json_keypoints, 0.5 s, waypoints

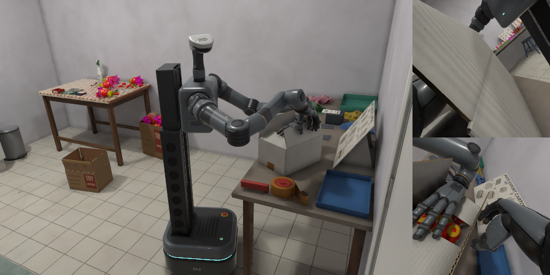R 588 -117 219, 4 1 -100, 74 67 3, 49, tips 17 13 123, 26 78 125, 6 80 124, -16 81 121. L 516 -16 106, -32 -43 -85, 52 66 -53, 52, tips 24 -80 97, 33 -143 96, 6 -153 101, -22 -144 96. Base. Camera 324 -1571 820, -15 90 -40, 99 14 -5
{"right": {"points": [583.9, -117.7, 339.3, 562.7, -140.3, 218.3, 613.8, -93.8, 220.4], "thumb": [16.9, 13.3, 123.4], "index": [26.3, 77.7, 124.7], "middle": [5.6, 80.0, 124.2], "ring": [-15.6, 80.7, 121.0]}, "left": {"points": [554.2, 35.6, 207.4, 535.0, 8.1, 86.7, 497.3, -39.6, 124.9], "thumb": [24.0, -79.6, 96.9], "index": [33.3, -142.7, 96.3], "middle": [5.6, -152.9, 101.4], "ring": [-21.9, -144.4, 96.2]}, "base": [0.0, 0.0, 0.000]}

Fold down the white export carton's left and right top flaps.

{"right": {"points": [544.6, -133.2, 301.0, 519.1, -158.0, 181.4, 567.6, -109.8, 180.6], "thumb": [17.3, 13.1, 123.5], "index": [26.3, 76.4, 124.7], "middle": [5.6, 79.9, 124.2], "ring": [-15.6, 80.9, 121.7]}, "left": {"points": [563.0, 40.7, 187.5, 538.2, 9.8, 68.1, 500.8, -38.3, 111.9], "thumb": [29.7, -75.1, 98.3], "index": [33.1, -141.3, 97.5], "middle": [5.6, -152.7, 102.2], "ring": [-21.8, -144.4, 97.5]}, "base": [0.1, 0.0, -0.002]}
